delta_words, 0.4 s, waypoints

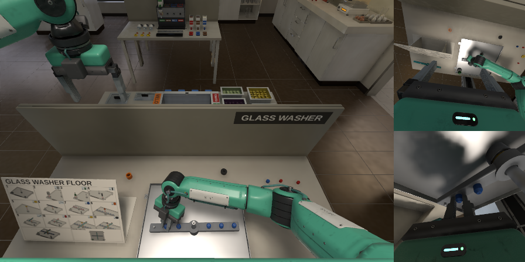R -122 788 196, -20 88 -44, 86 -6 -50, 16. L -247 284 373, 0 100 0, 100 0 0, 110. Base. Head 0 48. Camera 866, 0 75 67, 100 0 0

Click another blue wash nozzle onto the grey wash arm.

R right 3 up 11 near 1 tipleft 6 close 16 L up 1 tipaway 0 B500500500 E501503
